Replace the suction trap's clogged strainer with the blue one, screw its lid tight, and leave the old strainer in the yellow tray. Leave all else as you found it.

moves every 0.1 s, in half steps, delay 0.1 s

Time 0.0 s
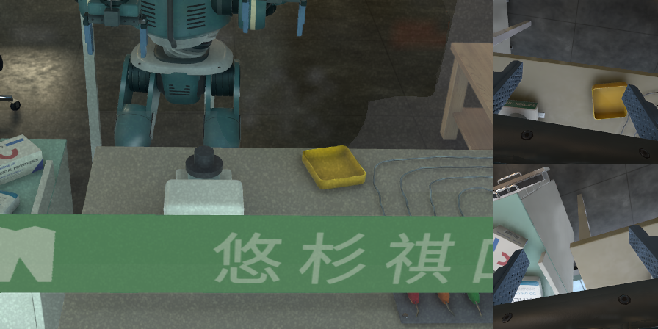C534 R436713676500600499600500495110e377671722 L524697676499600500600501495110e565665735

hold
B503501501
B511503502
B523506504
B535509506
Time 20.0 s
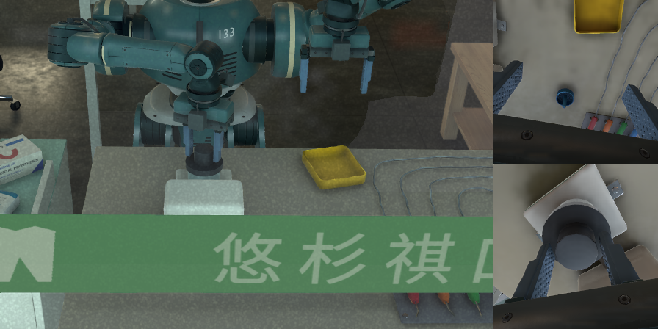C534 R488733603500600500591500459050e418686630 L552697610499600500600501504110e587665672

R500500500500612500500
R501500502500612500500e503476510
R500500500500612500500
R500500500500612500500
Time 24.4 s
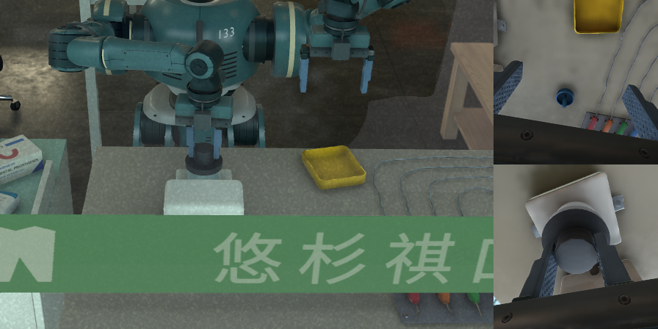C534 R489733603501600501600499504040e418688629 L552697610499600500600501504110e587665672

R496500496498386501500
R497498495498398501500
R497496495498416501500
R497496495500448500500
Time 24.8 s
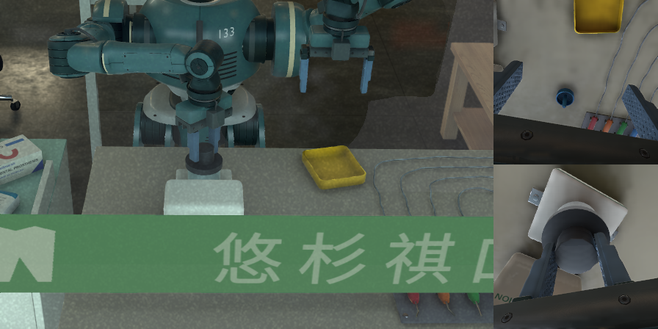C534 R489732603500600500568500573040e418691628 L552697610499600500600501504110e587665672

R500498500500478500500
hold
hold
R500486500
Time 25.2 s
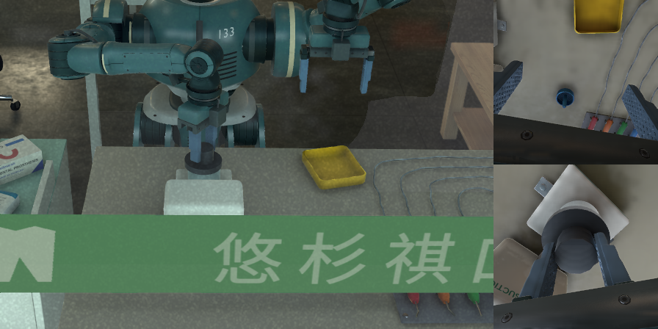C534 R488732603500600500555501583040e419692628 L552697610499600500600501504110e587665672

R498470501502500499500
R492450506
R482440513
R453446530500502500500
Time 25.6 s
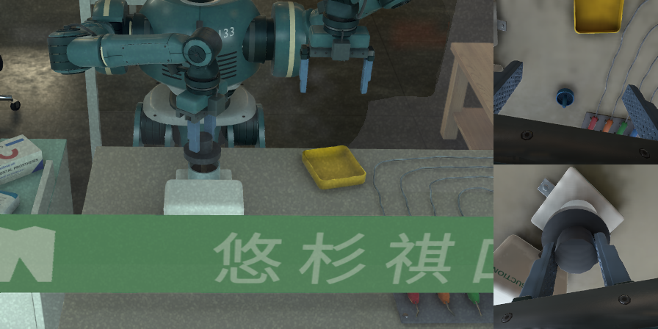C534 R487724604500600500555500584040e419689629 L552697610499600500600501504110e587665672

R426464548500504500500e419480521
R409484559500506500500e399492526
R404498564502506499500e397502531
R405508565502508499500
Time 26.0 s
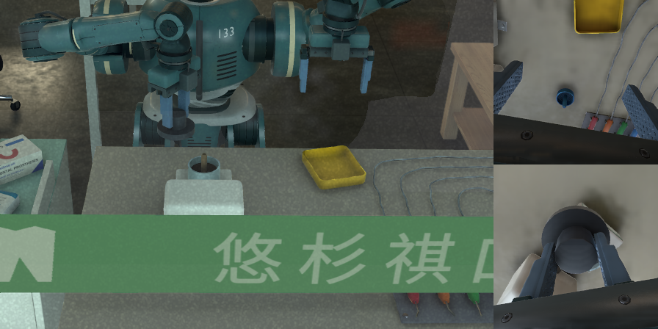C534 R471718614500600500558500582040e404685633 L552697610499600500600501504110e587665672

R407512564501508502500
R410514561501506502500
R418514555503506501500
R438514542503506501500
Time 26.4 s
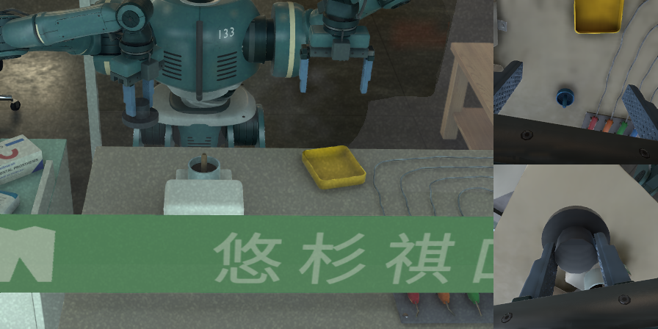C534 R450721628501600500562500578040e379690644 L552697610499600500600501504110e587665672

R462510526501504502500
R484504513
R496500504502502499500
R500500500
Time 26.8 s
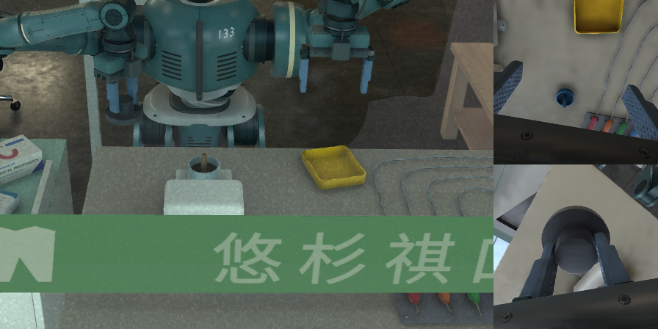C534 R445722632500600500563500577040e374691647 L552697610499600500600501504110e587665672

R500500500500500500500
hold
hold
L504498503
L509494504498498501500
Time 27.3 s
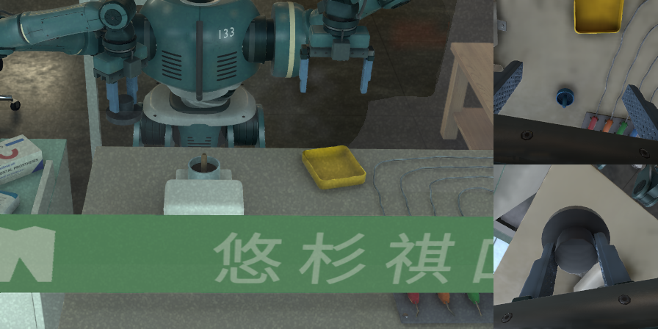C534 R444722632500600500564500577040e374691647 L552697610499600500600501504110e587665672

L513492507496498502500e508496516
R502500499 L515490508496498504500e509494522
L519486511496496504500e512496528
L524484513494496505500e515498530
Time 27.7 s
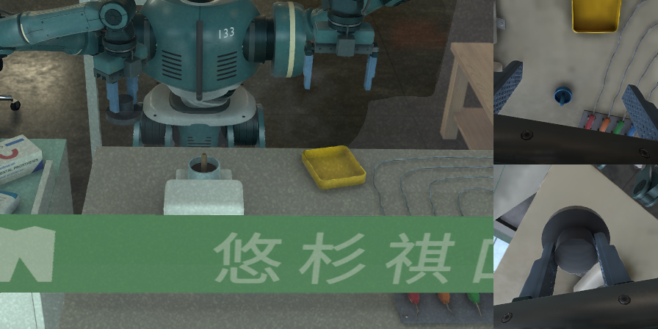C534 R445722632500600500564500577040e374691647 L555696611498600498600502505110e589665675

L526484516492496506500e518500536
L530484519492496506500e520500539
L531482522491494509500e521502543
L532482524489494510500e523506547
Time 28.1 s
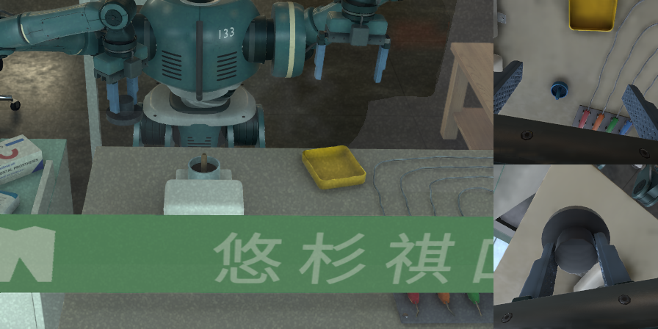C534 R445722632500600500564500577040e375691647 L560692615493599492599507508110e593665682

L533484526488496513500e523510551
L534486528489496514500e524512553
L535486530487496515500e526518552
L531488531486498516500e527524554
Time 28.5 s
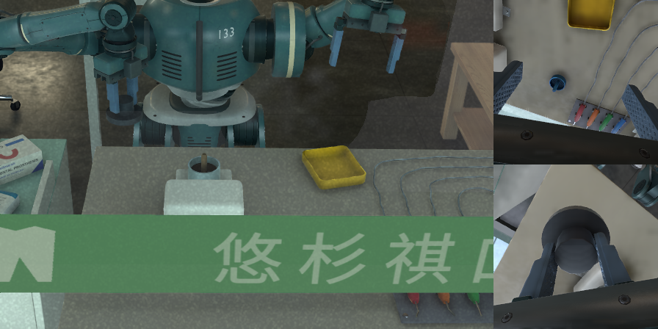C534 R445722632500600500564500577040e374691647 L567689620485597484598517510110e598667693

L529492530487500518500e526528552
L523494529486500521500e527534549
L521496528487502522500e526540547
L516498528485504523500e526546543
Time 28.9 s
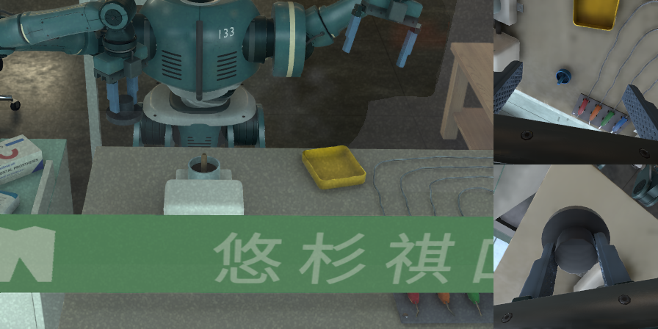C534 R445722632500600500564500577040e374691647 L573687626472592473595531508110e604673705

L509500527483506524500e526552538
L500500522482510527500e525556532
L494502519482512527500e523560524
L486502516482514527500e521562514
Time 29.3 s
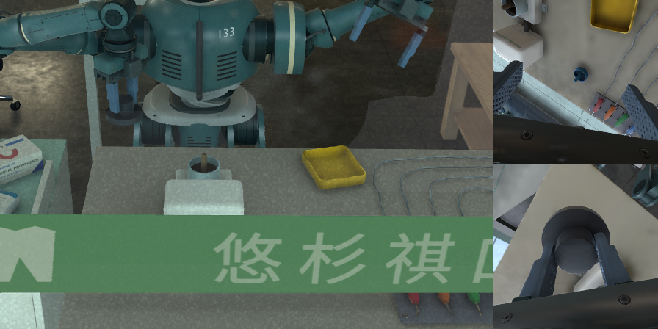C534 R445722632500600500564500577040e374691647 L575687632454581464587549499110e609684713

L478500513481518525500e519562506
L471496510481520525500e517560494
L465494502479520524500e515560486
L463496485476518523500
